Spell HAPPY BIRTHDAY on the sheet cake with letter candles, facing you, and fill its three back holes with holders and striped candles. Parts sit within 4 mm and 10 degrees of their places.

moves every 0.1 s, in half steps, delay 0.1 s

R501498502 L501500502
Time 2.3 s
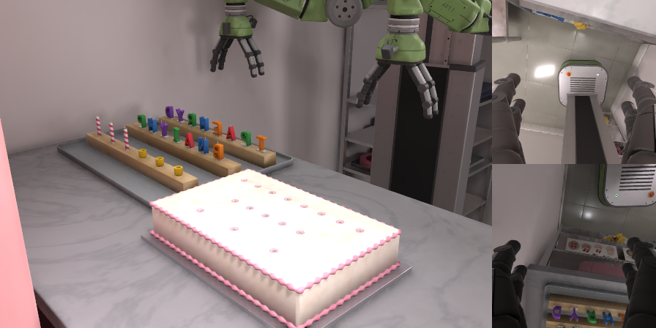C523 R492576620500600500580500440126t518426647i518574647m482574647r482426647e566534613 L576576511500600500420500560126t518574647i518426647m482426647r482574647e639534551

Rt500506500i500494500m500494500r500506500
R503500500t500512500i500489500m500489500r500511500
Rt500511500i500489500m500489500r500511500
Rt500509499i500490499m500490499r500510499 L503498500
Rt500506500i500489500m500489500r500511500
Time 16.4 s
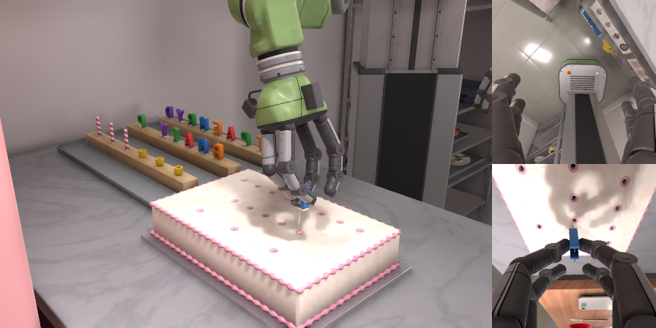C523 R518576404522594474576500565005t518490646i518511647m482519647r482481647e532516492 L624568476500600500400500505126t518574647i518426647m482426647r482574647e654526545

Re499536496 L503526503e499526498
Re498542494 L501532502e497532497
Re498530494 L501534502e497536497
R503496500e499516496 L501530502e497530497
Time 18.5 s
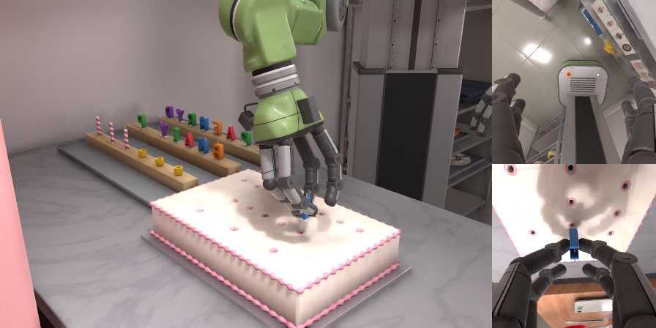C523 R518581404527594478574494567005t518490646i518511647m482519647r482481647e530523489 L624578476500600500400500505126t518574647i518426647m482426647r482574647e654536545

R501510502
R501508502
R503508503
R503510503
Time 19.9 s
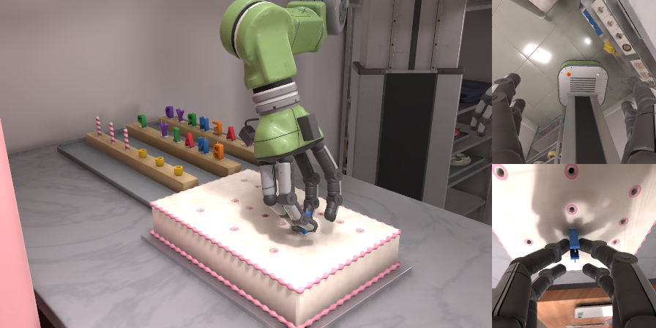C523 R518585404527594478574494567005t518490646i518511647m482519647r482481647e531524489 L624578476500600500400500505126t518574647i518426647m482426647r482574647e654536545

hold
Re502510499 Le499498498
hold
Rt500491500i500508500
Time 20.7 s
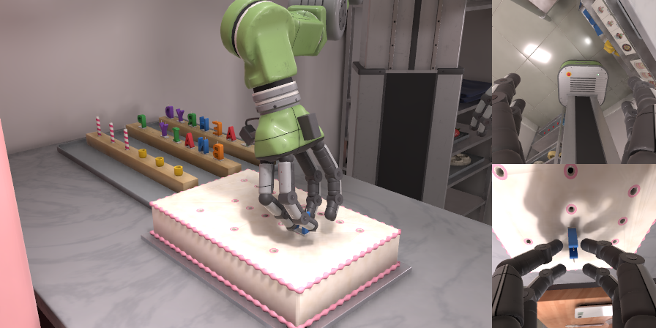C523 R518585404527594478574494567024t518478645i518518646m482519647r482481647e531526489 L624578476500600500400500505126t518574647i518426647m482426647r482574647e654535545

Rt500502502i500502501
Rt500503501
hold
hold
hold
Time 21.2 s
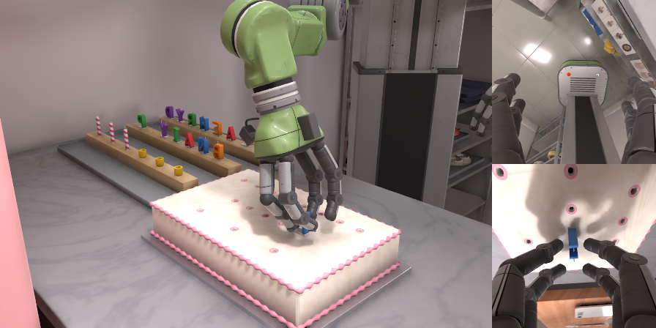C523 R518585404527594478574494567024t518480647i518520647m482519647r482481647e531526489 L624578476500600500400500505126t518574647i518426647m482426647r482574647e654535545

R501494504e500492500 L501496502e499500498
R501482504e500480500 L501484502e499488498
R501466502e500470500 L503470503e499474498
R501460502e500468497 L503462503e499468498
R503468503e502470499 L503468503e497470497
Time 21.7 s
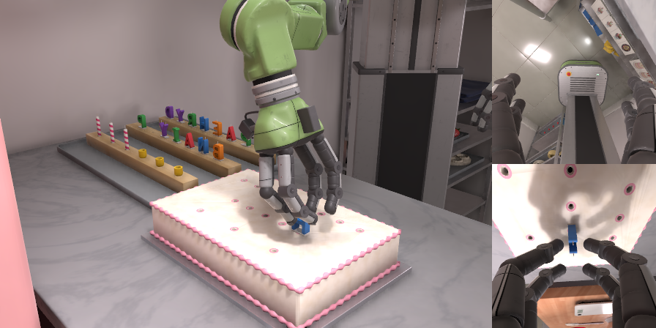C523 R518581404527594478574494567023t518480647i518520647m482519647r482481647e531522490 L624574476500600500400500505126t518574647i518426647m482426647r482574647e654531545

R503482503e500474500 L501484502e499480498
L501496502e499494498
Re500496500 Le499500498
hold
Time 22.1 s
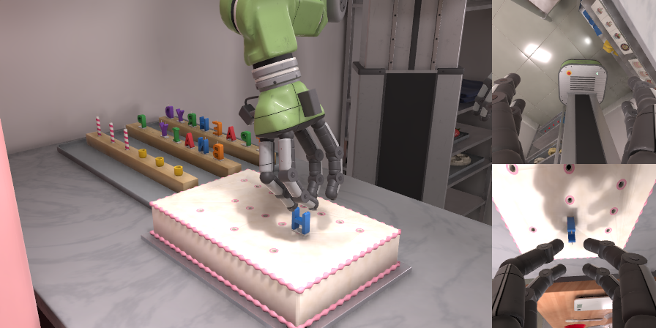C523 R518578404527594478574494567023t518480647i518520647m482519647r482481647e531519489 L624571476500600500400500505126t518574647i518426647m482426647r482574647e654528545

hold
R493486524
R484476550
R473484577503500503500
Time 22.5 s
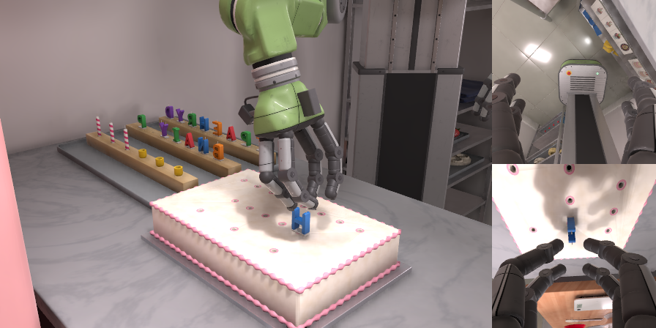C523 R517576407527594478574495567023t518480647i518520647m482519647r482481647e530522493 L624571476500600500400500505126t518574647i518426647m482426647r482574647e654528545

R464494595
R460500603503500503500
R460502603504500505500
R460502603505500503500
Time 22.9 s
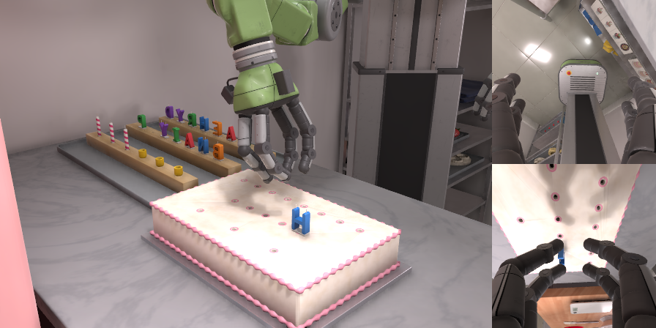C523 R509575426524595478574497567023t518480647i518520647m482519647r482481647e530532508 L624571476500600500400500505126t518574647i518426647m482426647r482574647e654528545

R460502603505500503500
R461502604505500503500
R461502604505500503500
R460502603504500505500
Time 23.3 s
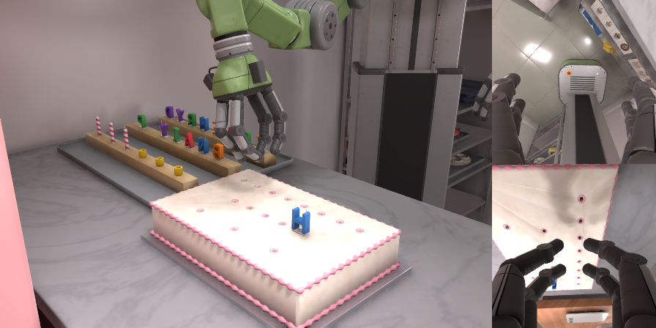C523 R500575447521596480575497566023t518480647i518520647m482519647r482481647e531536521 L624571476500600500400500505126t518574647i518426647m482426647r482574647e654528545

R460502603504500505500
R461504604505500503500
R460506603505500503500
R460508603505500503500
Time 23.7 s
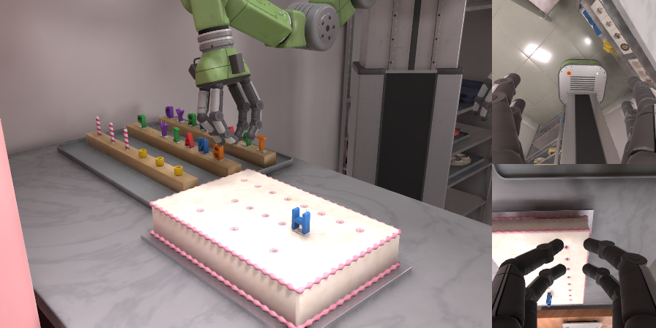C523 R490576469518597481575499566023t518480647i518520647m482519647r482481647e533537533 L624571476500600500400500505126t518574647i518426647m482426647r482574647e654528544

R460508603505500503500
R461510604505502503500
R461510604504502505500
R460510603504500505500
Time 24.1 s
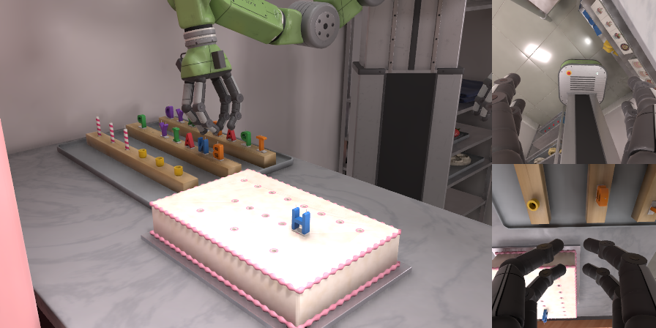C523 R481578490515597483576499565023t518480647i518520647m482519647r482481647e535537541 L624571476500600500400500505126t518574647i518426647m482426647r482574647e654528544

R460510603504500505500
R460512603505500503500
R463516597505500503500
R472526573504500505500
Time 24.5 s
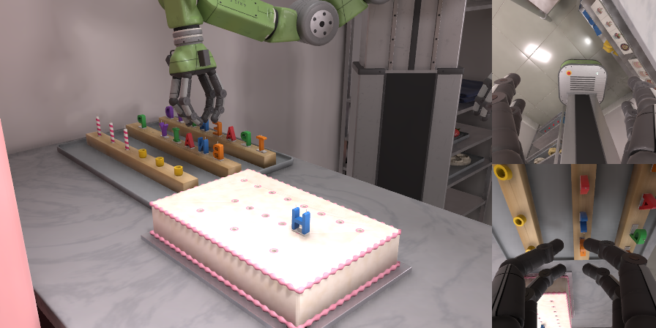C523 R472581511513598485576500565023t518480647i518520647m482519647r482481647e535536547 L624571476500600500400500505126t518574647i518426647m482426647r482574647e654528544

R484536547
R493524524
R499508508
hold
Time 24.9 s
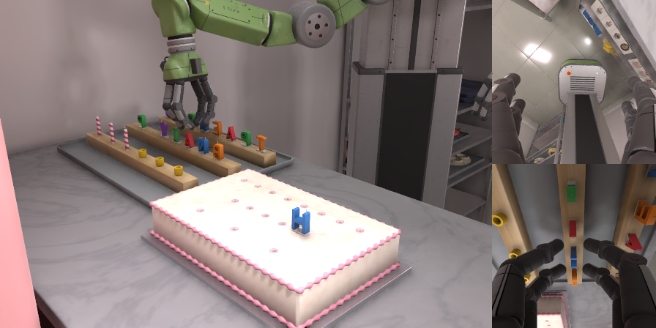C523 R468586520511598486576501565023t518480647i518520647m482519647r482481647e535538548 L624571476500600500400500505126t518574647i518426647m482426647r482574647e654528544

R503498500501500502500
R503500500
R503512500
R503522500
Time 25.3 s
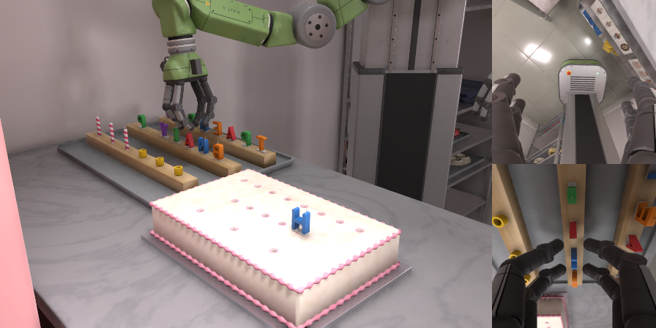C523 R469587519511599487576500565023t518480647i518520647m482519647r482481647e535539548 L624571476500600500400500505126t518574647i518426647m482426647r482574647e654528544

R501526502
R501524502
R501514502
hold
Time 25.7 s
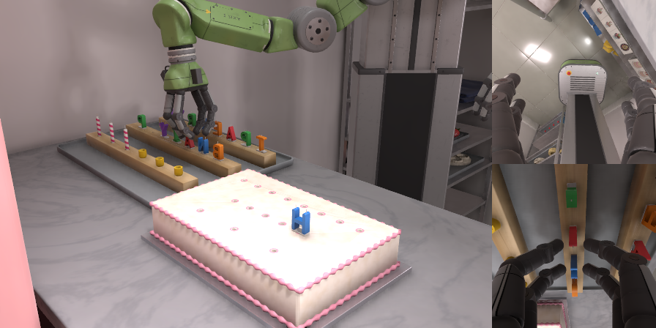C523 R469592519511598487576500565023t518480647i518520647m482519647r482481647e535541548 L624571476500600500400500505126t518574647i518426647m482426647r482574647e654528544

hold
hold
Rt500510500i500492500
hold
Ri500491500
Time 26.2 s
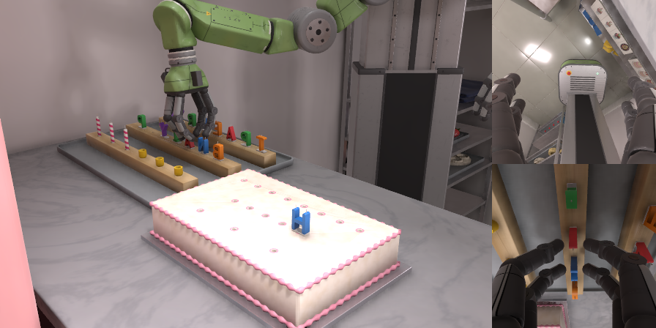C523 R469592519511599487576501565015t518485647i518516647m482519647r482481647e535541548 L624571476500600500400500505126t518574647i518426647m482426647r482574647e654528544

hold
Rt500502500i500494499
Rt500504499i500492498
Rt500505498i500491496
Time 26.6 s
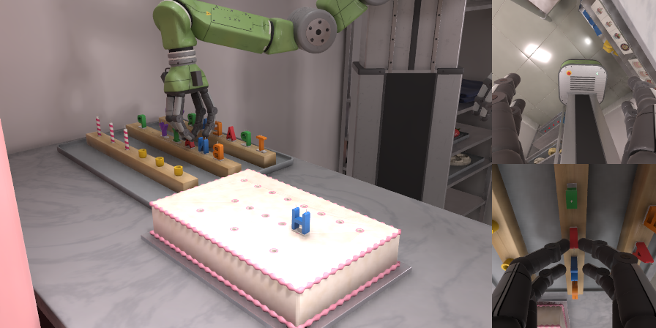C523 R469592519511599487576501565007t518489647i518511648m482519647r482481647e535541548 L624571476500600500400500505126t518574647i518426647m482426647r482574647e654528544

Rt500507497i500490495
Rt500508496
Rt500509495i500490495
hold
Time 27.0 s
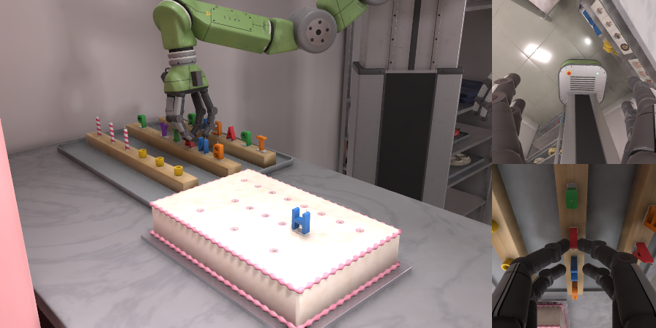C523 R469592519511599487576500565005t518490647i518511647m482519647r482481647e535541548 L624571476500600500400500505126t518574647i518426647m482426647r482574647e654528544

hold
R503490500
R503478500
R501466502
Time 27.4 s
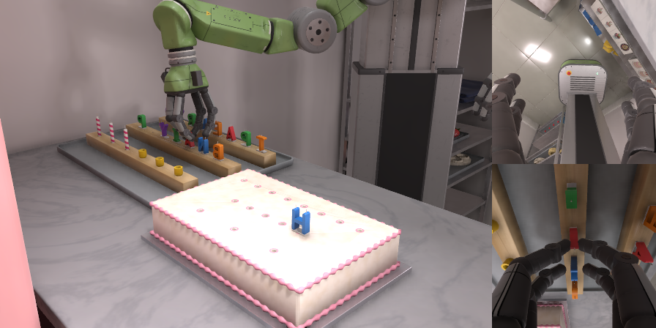C523 R469591519511599487576501565005t518490646i518511647m482519647r482481647e535540548 L624571476500600500400500505126t518574647i518426647m482426647r482574647e654528544

R501454502
R503432500
R506416492
R518424462e498444488 Le500502500
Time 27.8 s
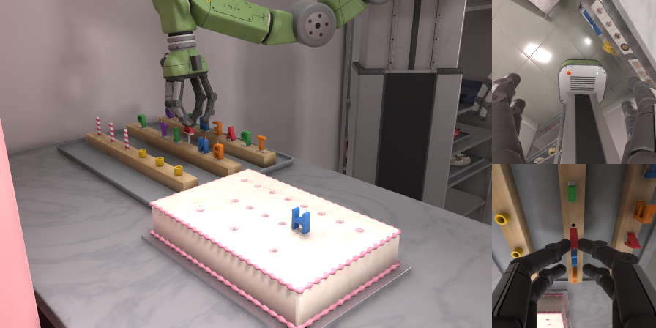C523 R469579519510599487576501565005t518490646i518511647m482519647r482481647e534534548 L624571476500600500400500505126t518574647i518426647m482426647r482574647e654528544

R530446429
R539466409
R541478402
R541480399499500498500
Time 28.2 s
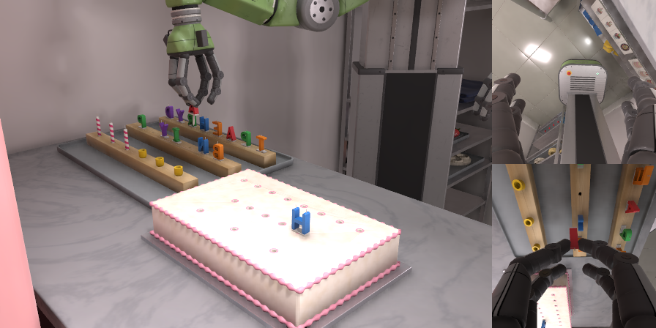C523 R475569504510599487576501565005t518490646i518511647m482519647r482481647e535529543 L624571476500600500400500505126t518574647i518426647m482426647r482574647e654528544

R541484399
R541486399
R542488400
R542490400
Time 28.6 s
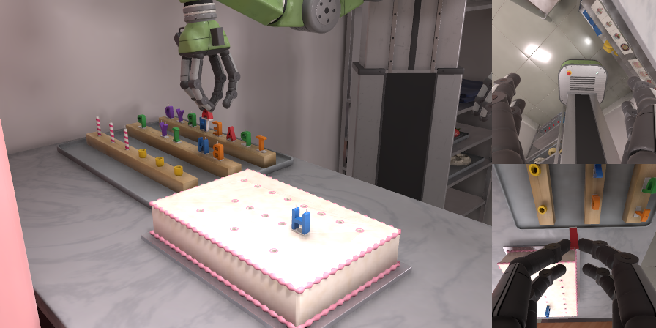C523 R484566482511599488576500565005t518490646i518511647m482519647r482481647e534529534 L624571476500600500400500505126t518574647i518426647m482426647r482574647e654528544

R541492399
R541494399
R541496399
R541498399
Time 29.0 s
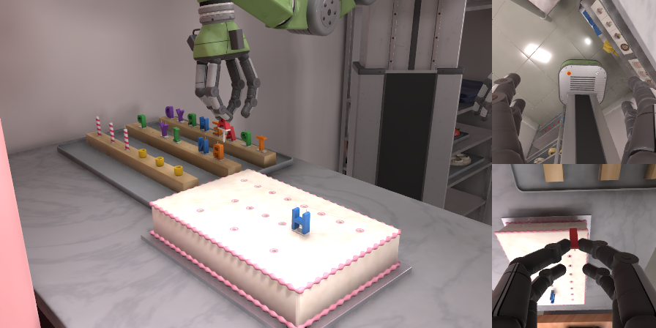C523 R493566460511599488576499565005t518490646i518511647m482519647r482481647e532529522 L624571476500600500400500505126t518574647i518426647m482426647r482574647e654528544

R541498399
R541496402
R541496399
R541496399
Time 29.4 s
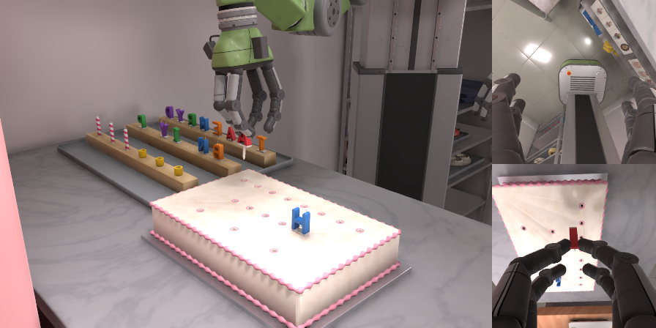C523 R501565438511599488576499565005t518490646i518511647m482519647r482481647e531526507 L624571476500600500400500505126t518574647i518426647m482426647r482574647e654528545

R540498400
R539506403
R536518411
R526534440
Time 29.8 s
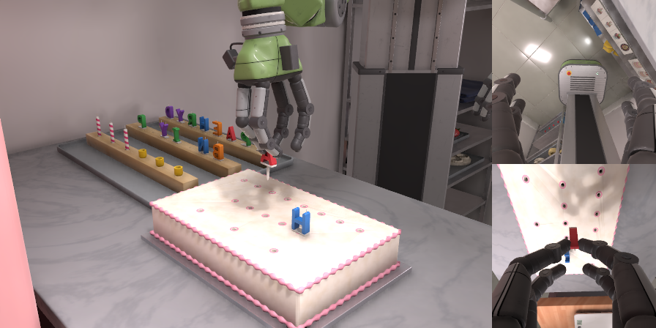C523 R510567417511599488576499565005t518490646i518512647m482519647r482481647e532519493 L624571476500600500400500505126t518574647i518426647m482426647r482574647e654528545

R514542470
R505530491
R500510500
hold
